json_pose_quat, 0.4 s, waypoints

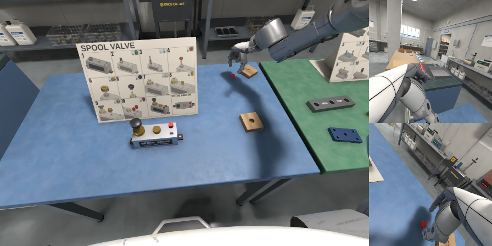R 797 -319 73, -1 0 -100, 92 40 0, 29, tips 14 20 134, 16 82 135, 7 47 80, -11 43 71. L 412 513 331, 75 6 -66, -7 -98 -18, 104, tips 9 10 133, 25 -112 135, 6 -113 135, -11 -113 131. Base. Head -6 54. Camera 127 -7 579, 58 -6 -81, -10 -100 0
{"right": {"position": [0.797, -0.319, 0.073], "rotation": [0.003, -0.546, -0.838, 0.000], "gripper": 0.029, "thumb": [0.014, 0.020, 0.134], "index": [0.016, 0.082, 0.135], "middle": [0.007, 0.047, 0.080], "ring": [-0.011, 0.043, 0.071]}, "left": {"position": [0.412, 0.513, 0.331], "rotation": [0.066, -0.908, 0.068, -0.409], "gripper": 0.104, "thumb": [0.009, 0.010, 0.133], "index": [0.025, -0.112, 0.135], "middle": [0.006, -0.113, 0.135], "ring": [-0.011, -0.113, 0.131]}, "base": [0.000, 0.000, 0.000], "head": [-0.100, 0.942]}

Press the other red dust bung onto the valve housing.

{"right": {"position": [0.808, -0.325, 0.059], "rotation": [0.000, -0.560, -0.829, 0.000], "index": [0.016, 0.081, 0.135]}, "left": {"position": [0.413, 0.514, 0.330]}, "head": [-0.097, 0.941]}
